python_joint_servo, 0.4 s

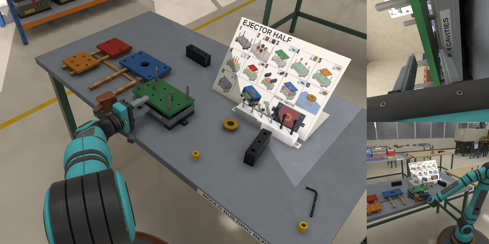R joints -78 -17 144 -106 68 40, 348 386 75, 97 26 -1, -1 -1 -100, 38. Base. Camera 25 -404 793, 38 62 -69, 86 -51 1
arm.servo_j([-1.357, -0.299, 2.512, -1.859, 1.189, 0.693])
arm.gripper.move(0.038)
base.move(0.000, 0.000, 0.000)

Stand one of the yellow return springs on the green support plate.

arm.servo_j([-1.313, -0.343, 2.435, -1.570, 0.988, 0.444])
arm.gripper.move(0.040)
